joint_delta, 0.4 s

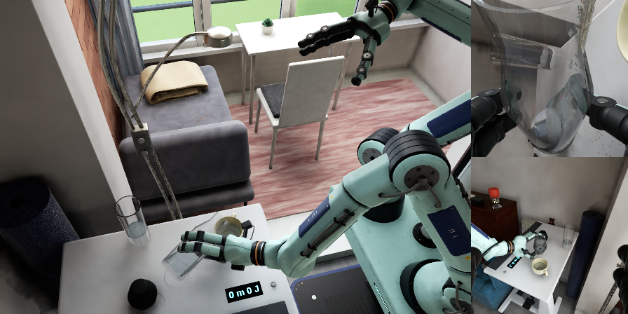R joints 57 -54 -7 120 17 111 -30, 262 -301 472, 85 36 -38, 39 -92 -1, 152, tips 0 -92 177, 15 90 178, -15 90 178. L joints -58 49 -44 123 1 -56 50, 683 -71 95, 82 -46 -34, -41 -7 -91, 65, tips 0 45 176, 15 -42 178, -15 -44 178. Torso joints 549. Camera 687 423 1000, -16 -65 -74, -97 24 0

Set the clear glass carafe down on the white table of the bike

R500500499501500499499500 L557418550462333684611485t500467491i500526494m500525495
